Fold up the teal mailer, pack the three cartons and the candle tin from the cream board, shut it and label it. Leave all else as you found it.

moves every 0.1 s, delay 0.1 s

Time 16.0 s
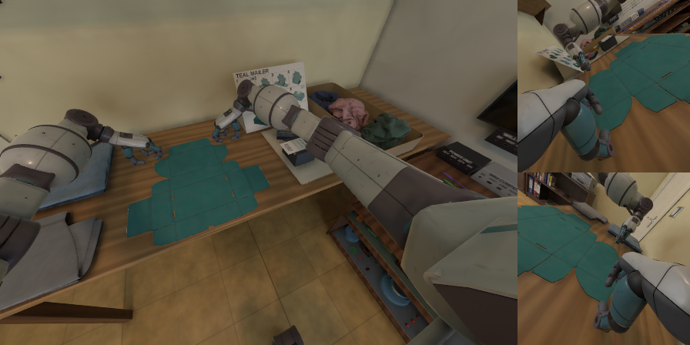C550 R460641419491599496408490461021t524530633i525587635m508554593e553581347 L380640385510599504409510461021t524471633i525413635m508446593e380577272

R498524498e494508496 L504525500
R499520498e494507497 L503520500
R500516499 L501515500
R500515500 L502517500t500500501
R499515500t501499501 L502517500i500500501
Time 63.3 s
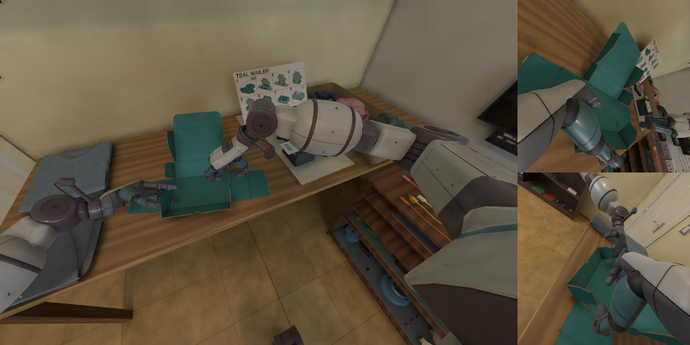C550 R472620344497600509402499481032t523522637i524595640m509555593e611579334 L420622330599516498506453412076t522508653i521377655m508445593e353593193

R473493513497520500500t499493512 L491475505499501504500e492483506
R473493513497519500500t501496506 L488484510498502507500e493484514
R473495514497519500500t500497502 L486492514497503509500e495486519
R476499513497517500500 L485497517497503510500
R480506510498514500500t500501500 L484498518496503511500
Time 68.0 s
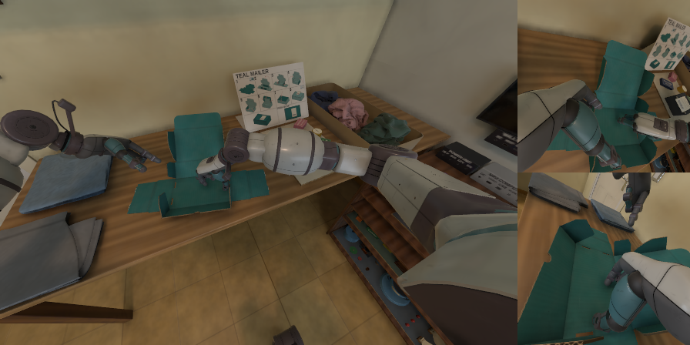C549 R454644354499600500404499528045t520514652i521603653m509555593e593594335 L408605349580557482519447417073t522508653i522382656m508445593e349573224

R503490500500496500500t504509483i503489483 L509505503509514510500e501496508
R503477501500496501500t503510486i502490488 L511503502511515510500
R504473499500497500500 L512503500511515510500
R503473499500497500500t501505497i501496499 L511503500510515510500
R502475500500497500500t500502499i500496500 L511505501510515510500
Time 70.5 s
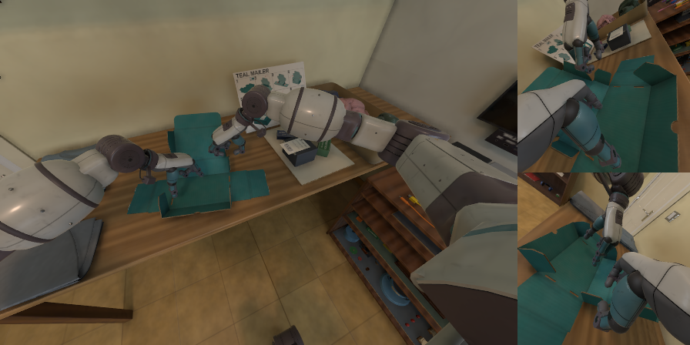C550 R470623376498599517401500485020t524530633i525586635m509555593e602578338 L434635350500600500439500421073t522508653i522382656m508445593e356581234

R500516500 L505527500
R500516500 L501519500
R501516499 L501517499
R501513500 L500518499i500493498
Lt500499500i500492497
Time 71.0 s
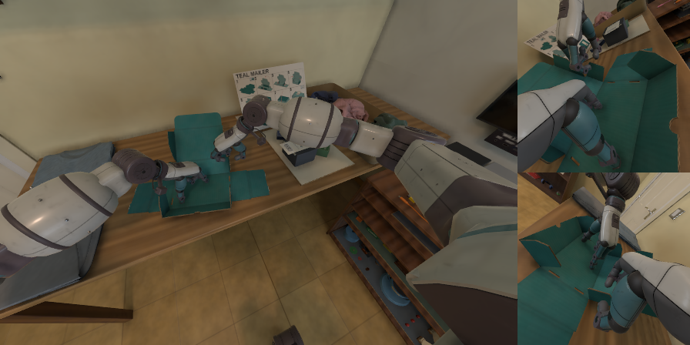C549 R470631376498599517401500485020t524530633i525586635m509555593e602582338 L436644351500600501439501421074t521509653i521383656m508445593e359588235

L499518499i501490497
Lt501498501i501489497
Lt501497501i501488496
Li501488496
Li501488495
R498502503e500497502 Li502487494
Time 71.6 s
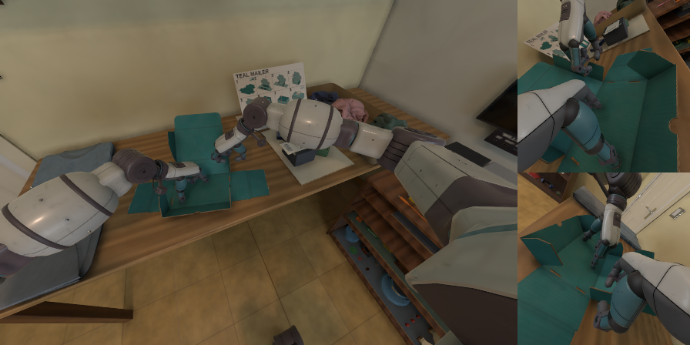C549 R470631376498599517401500485020t524530633i525586635m509555593e602582338 L436644351500600501439501420074t521508653i521381656m508445593e359588235

R497503505 Li502485494
Li502487494
Lt502497501i502493498
Lt503495501i501499500
Li500503502
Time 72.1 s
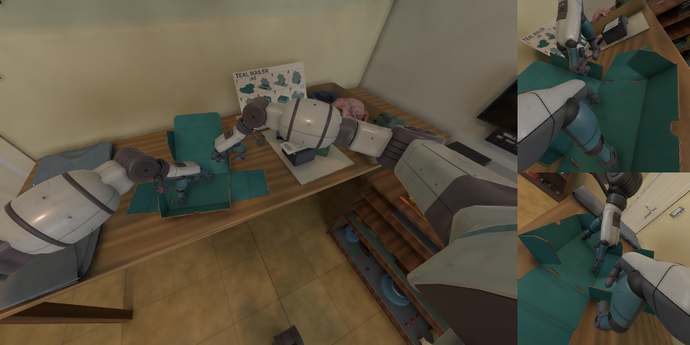C549 R469631377498599517401500485020t524530633i525586635m509555593e602581338 L436644351499600499439499420084t520510653i522366650m508445593e359587236

Lt503495501i500506503
Rt500503500i500497500 Lt503494501i500508504
R497501501t500505500i500495500 Li500510504
Lt503493502i500512504
R497501501i501495500 Li500513504
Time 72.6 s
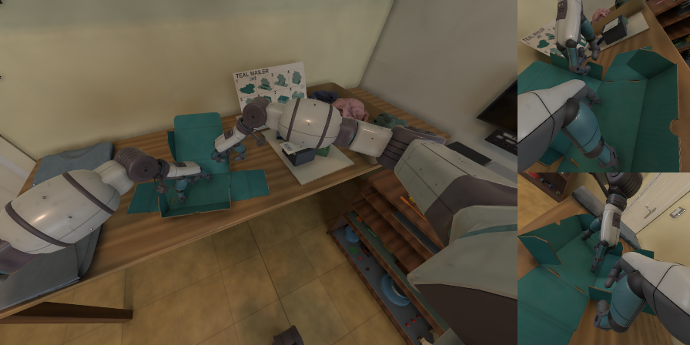C549 R469631377497599517401500485015t524533633i526583635m509555593e601581338 L436644351499600500439499421083t520510652i522367651m508445593e359588236

Ri501495500 Lt504491502i500515504
Rt500501500 Lt504491502i500516505
Rt500502500i500496500 Lt504490502i500517505
Rt500503500i500496500 Lt504489503i500519505
Rt500504500i500496500 Lt504488503i500519505
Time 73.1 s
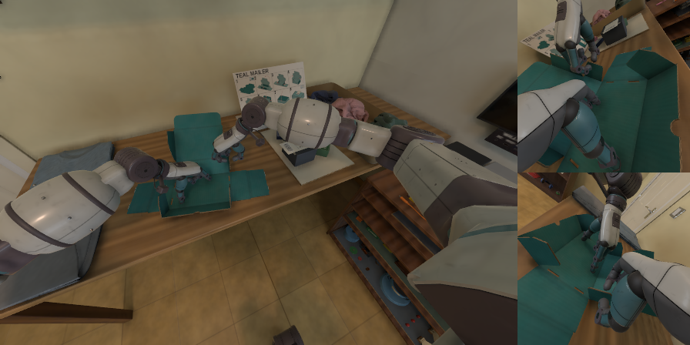C549 R469631377498599517401500485009t524536633i527577635m509555593e601581338 L436644351499600500439500421083t521511652i521370652m508445593e359588236

Ri501496500 Li501520505
Rt500504500i501496501 Lt504487503i501520505
Rt500504500i501496501 Lt504486503i501520504
Rt500504500i500495500 Lt504485503i501520504
Rt500504500i500494500 Li501520504
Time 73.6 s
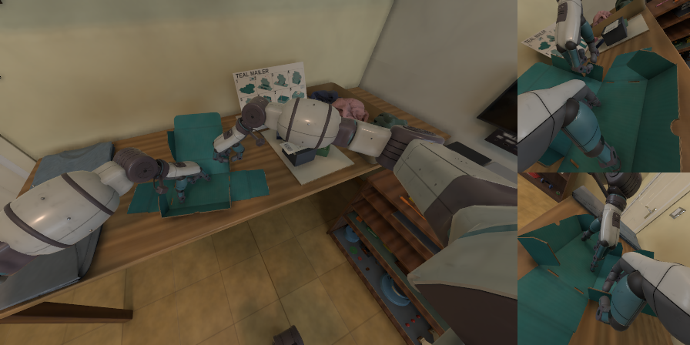C549 R469631377498599517401500485001t524541633i528571636m509555593e601581338 L436644351500600501439500421080t521511652i521374654m508445593e359588235

Rt500504500 Lt505484503
Rt500504500
Rt500502498i500497498 Li502520503
Rt501507496i502492495m500500497 Lt504484503
R500504497504500500500t502512493i503487491m500499496 Lt504483503
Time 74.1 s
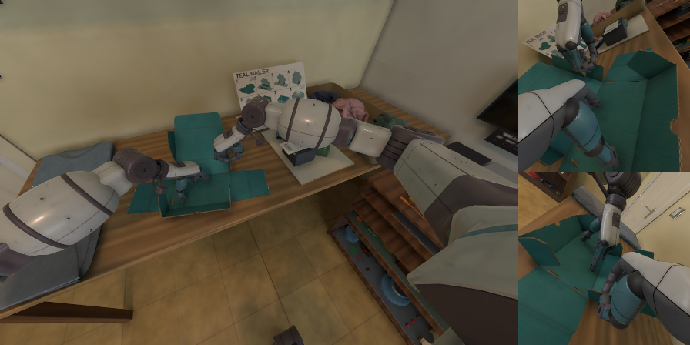C549 R469631377497599517401500485000t524545634i527566637m509555593e601581338 L436644351500600501439501421079t521510653i521376654m508445593e359588235

R501507486511500501500t502514492i503486490 Li502520503
R503512475517500502500t502515493i503485491m500500496
R504518470519500502500m500500496 Li501519504
R503522472518500502500m500500496 Lt503483504
R503523479514500502500m500500496 Lt504483503
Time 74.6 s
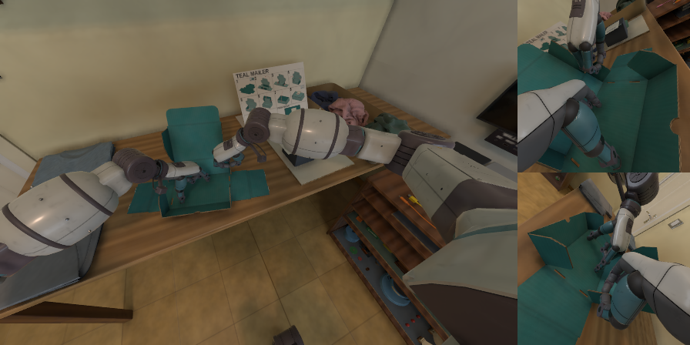C549 R469633370494593536401500485000t525546632i528566635m509554587e608584334 L436644351500600502439501421077t521509653i521378655m508445593e359588235

R502520488509500501500 L498508496501500500500t504483503e497499492
R501514496t501513493m500500496 L497487490507500501500i502516503e489493481
L496466486513499502500i502513502e483489470
R501505502500501499500m500500497 L496449484517499502500t500499500i500495499e482486466
L496448484514499500500t498511498i499485497e484484469
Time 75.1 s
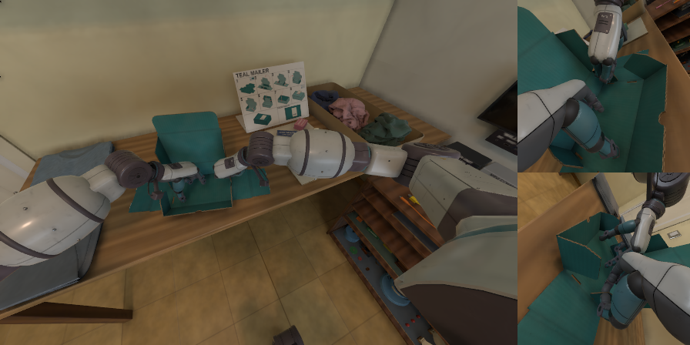C550 R470638362492587549401499485000t525547632i528565635m509554581e612588328 L435638347498600510439507421053t525493656i523394658m508445593e356585228

Rm500501498 L494460484508498496500t497514498i499484497
L490474486500496491500i499490498
L486485487494495487500
L484491488490494484500t499501499
L483492487489494483500
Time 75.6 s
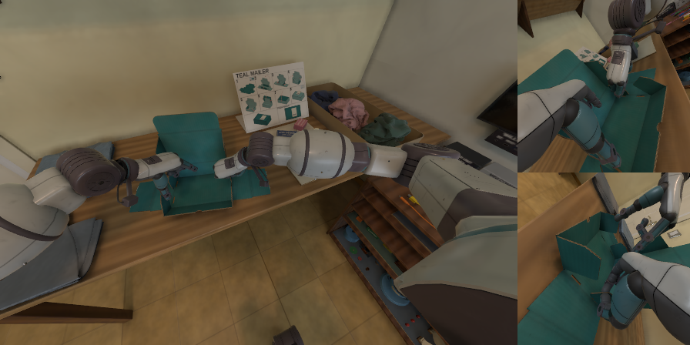C550 R470638363492587549401500485000t525547632i528565636m509555579e612588329 L432620340506598520445520419075t522507654i522377655m508445593e349579215

L484492487490494483500
L485493487490494483500t500501500
L485495488489494484500
L485495489489494484500
L486496490489494484500
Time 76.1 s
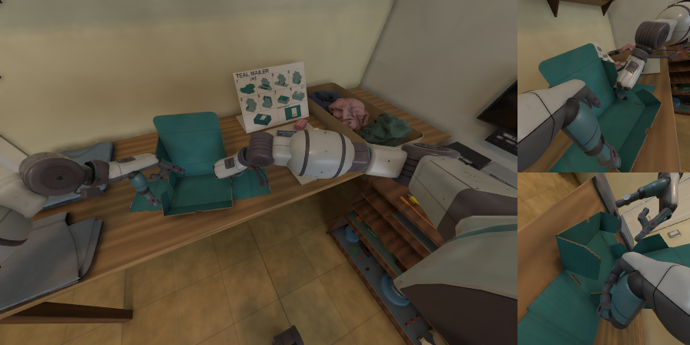C550 R470638363492587549401500485000t525547632i528565636m509555579e612588329 L425615333533594505459519411076t521508653i521377655m508445593e347576205

L488498493488495484500
L489501496488495485500e499499496
L491503499487495486500e500501500
L491504500487494486500
L493506502486495486500
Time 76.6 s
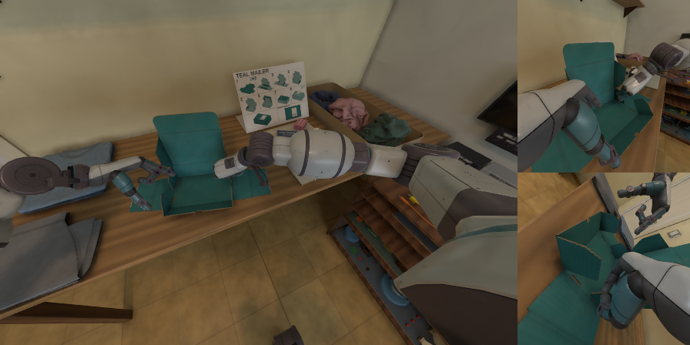C550 R470638363492587549401500485000t525547632i528565636m509555579e612588329 L420614329557582491472509404076t521507653i521377655m508445593e346576201

L493507502486495486500
L493507503486495486500
L493507502486495486500
L493507502487495487500
L493507502487494487500
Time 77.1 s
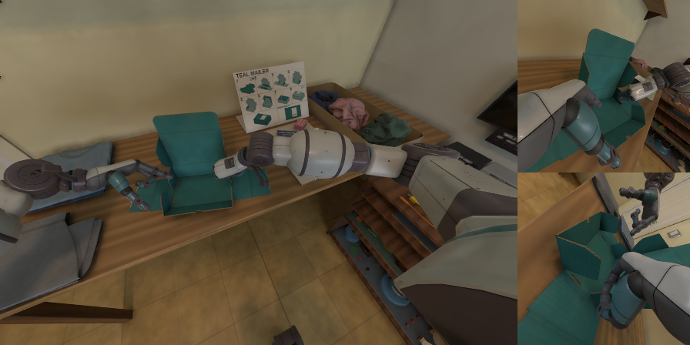C550 R470638363492587549401500485000t525547632i528565636m509555579e612588329 L417616329576562480481491402076t521507653i521377655m508445593e348581203

L494508501486494486500e502505502
L494508501486495486500
L494507501487495486500
Rt501512494i503485490m500501500 L494507501487495487500
L494507501486495487500
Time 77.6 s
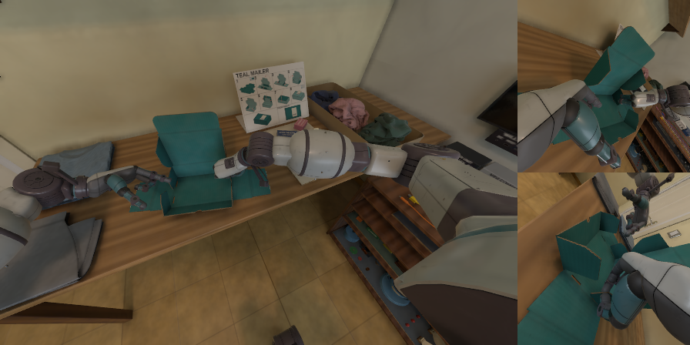C550 R470638363492587549401500485000t525547632i528565636m509555579e612588329 L415618330590537476486473405076t521507653i521377655m508445593e349584204

L495506501489496489500
L497504501494497493500
L499501500498499498500
hold
hold
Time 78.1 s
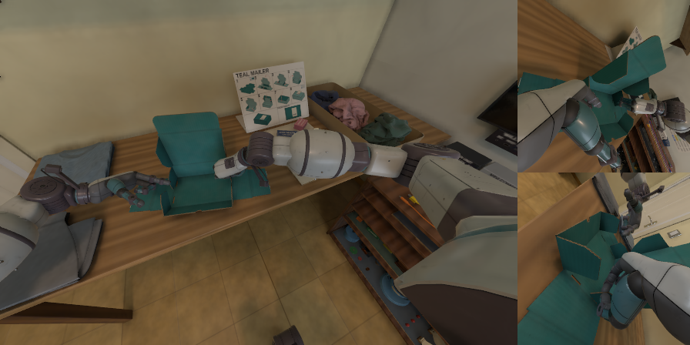C550 R470638363492587549401500485000t525547632i529565635m509556579e612588329 L413619330596519477486461409076t521507653i521377655m508445593e351587205

L500501501
hold
L502502506499500500500
L507503517497500499500
L511505527496500499500
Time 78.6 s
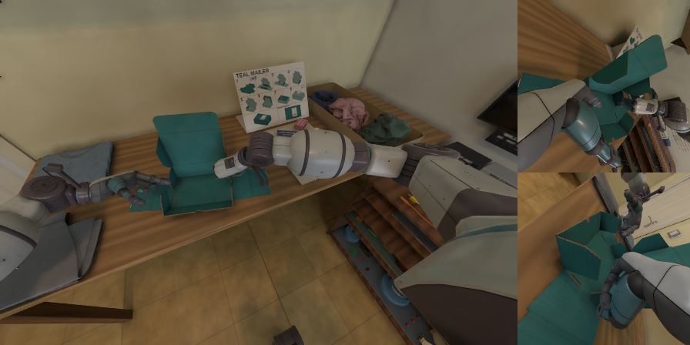C549 R470638363492587549401500485000t525547632i529565635m509556579e612588329 L414620333596518477486459410076t521507653i521377655m508445593e352588208

L510506529495500499500e508503531
L506507524495500500500
L503509516
L502514509498500500500
L502516505
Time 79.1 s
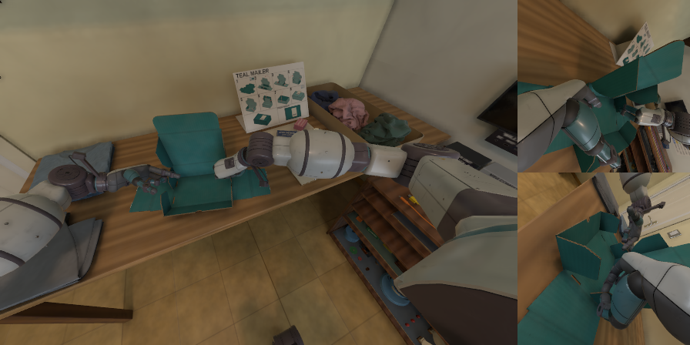C550 R470638363492587549401500485000t525547632i529565635m509556579e612588329 L417623342596516475485454413076t521507653i521377655m508445593e355590218

L502517504
L501521503i498496499m500500499
L501521503i497491497
L500518501i496488496
Li495484495
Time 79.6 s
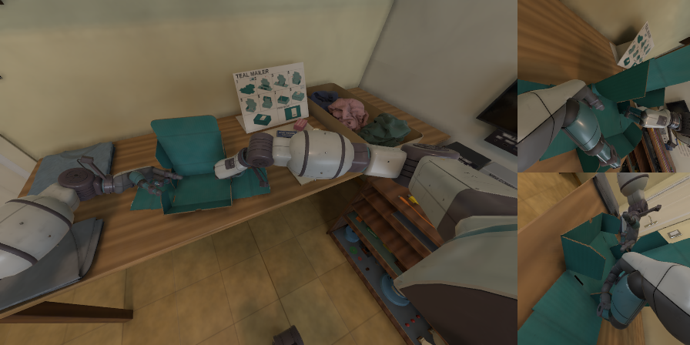C549 R470639363493587549401500485000t525547632i529565635m509556579e611589329 L417628345596517476486457411070t521508653i527389658m508445593e356593221

R499501502 Li492481494
Li490479492
Li489477491
L501517501i489476490
L501520501493500498500i490476489
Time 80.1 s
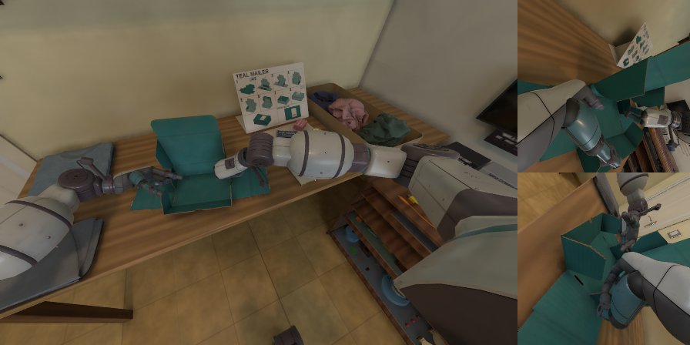C549 R470639363492587550401500485000t525547632i529565636m509556579e611589330 L417628345595519477486459410071t521508653i526386657m508445593e356593221

L501521501i490475489m500500501
Li489476489
Li488476489
Li488476489m501500500
Li487476489
Rt500507497i501491494 Li486477488
R500501503t500501500i500499500 Li485477488
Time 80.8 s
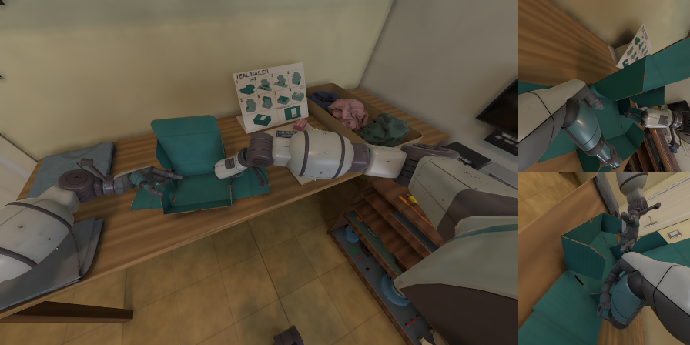C549 R470639364492586550401500485000t525547633i529565636m509556579e611589330 L418628345596520478488461409072t521508653i525385657m509445593e356594220

Rt500499500i501500500 Li485477488
R500500503i500501500 Li485477488
R500500503t500499500i500500499 Li486478488m499501500
R500501504t500499500i500501499 Li486478488
R501497501t500495500i500504499 Li486478488
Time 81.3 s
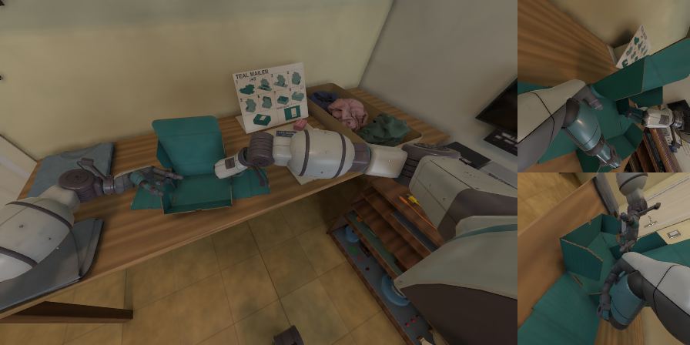C549 R470638363493587550401500485000t525545633i528567637m509556579e611589330 L418628345595521478487461409072t521508653i522384657m509446593e356594220

R502486496t500492500i499511498m500499506 Li486478488
R498476489501500500500t500489500i498515498m500500507 Li485478488
R489471485502500500500t500488500i498513499m500500507 Li485479488
R477470483503500500500t499490501i498509500m500500507 Li485479488m500499499
R466469486506500500500m500499506e469502517 Li485480489
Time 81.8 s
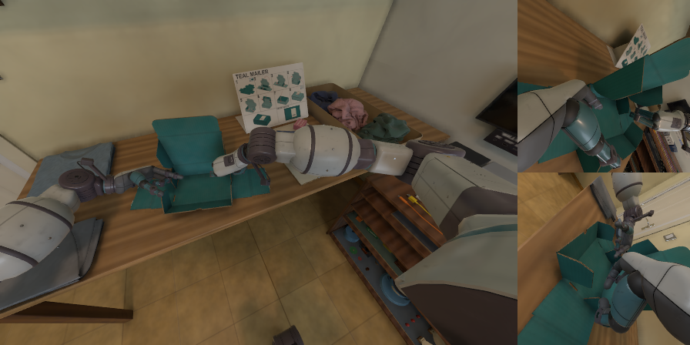C549 R470629359492586551401500485014t525534633i526582634m509556586e611587331 L418628346595521478487462409072t521508653i522383656m508446593e356594221

R459469493508500501500m500499505 Li485480489
R456468504509500501500t500501500 Li485480489
R457469513510500501500 Li485480489
R458471519510499501500 Li485480489m500500501
R462476525509499501500 Li485480489
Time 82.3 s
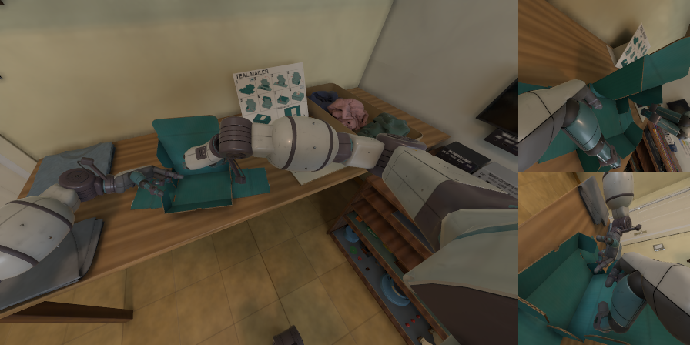C549 R450610357491576564401500485021t524529634i525586635m509554592e588588341 L418627346595521477487462409073t521508653i522383656m508446592e356594221

R467481534508500501500 Li485481489
R473487541506500501500 Li485481489
R476492545505500501500e482490508 Li485481489
R481498548501500501500 Li485481489
R485506551496500500500 Li485481489
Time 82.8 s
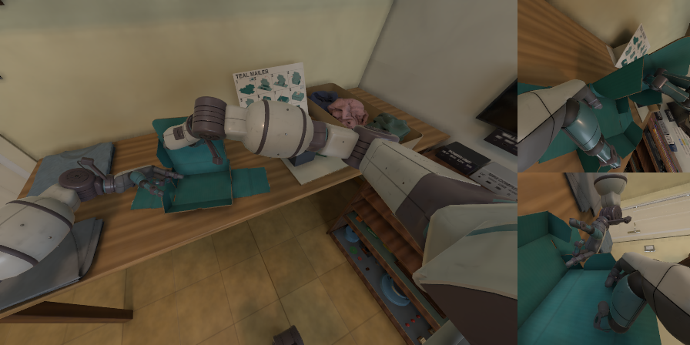C549 R437601372490569572401500485020t524530634i525587635m509554592e578585345 L418627346595521477487462409073t521508653i522382656m508446593e356594221

R490515552490500499500 Li485481489
R492523550485500498500 Li484482489
R493530546482500498500i500500501 Li484483489
R493536542481500498500 Li484483489
R494542537481500498500t500499500 Li484483489
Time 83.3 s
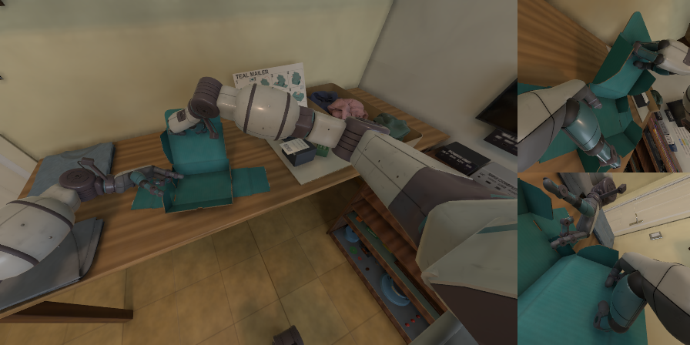C549 R431607394492581559401500485020t524530633i525587635m509554592e570581348 L418628346595521477487462408074t521508653i522381656m509446593e356594221

R495546532480500497500 Li485483489
R499535517484500498500 Li485483489
R506507492494500499500e509498500 Li485483489
R513482470503500500500 Li484482489
R517470461506500501500i500501500 Li484482489
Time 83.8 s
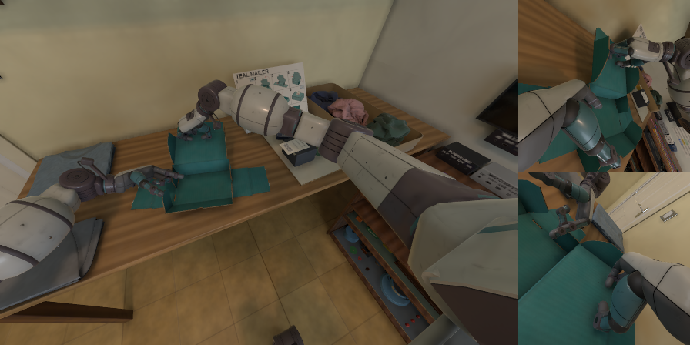C549 R432620400494593536401500485020t524530633i525586635m509554592e567581348 L418627345595521477487462408074t521508653i522381656m509446593e357594221

R517475460504500500500 Li484482489m500500501
R517484459 Li485483489
R516494456499500499500 Li485483489
R517502454496500499500i500499500e526502494 Li485483489
R518506453494500499500e524502494 Li485483489
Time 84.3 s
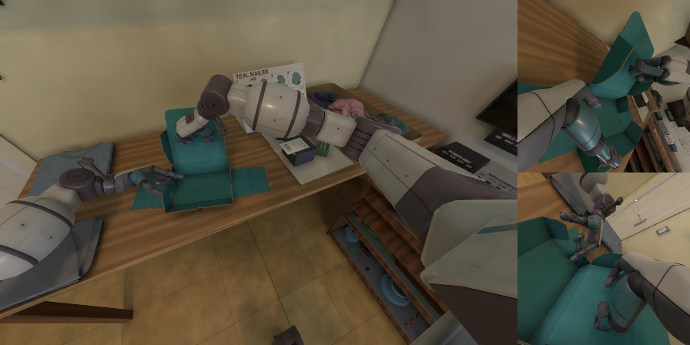C549 R442610378494591541401500485021t524529633i525587635m509554592e581580346 L418627346595521477487462408074t521508653i521380655m509446593e356594221

R520509454494500499500e524504492 Li485483489
R522511456493500498500e525504491 Li485483489m499499500
R527513461492500498500e528502490 Li485483489
R533515468490500498500 Li485483489
R539519474489500498500 Li485484489
